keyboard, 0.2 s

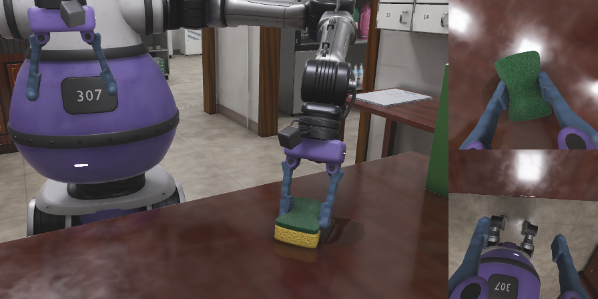R -234 135 640, 0 100 0, -97 0 -24, 100. L 121 324 582, -17 93 -34, -90 0 44, 43. Camera 350, 0 34 94, 100 1 0

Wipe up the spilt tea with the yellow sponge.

L> d13 f2 s6 x2
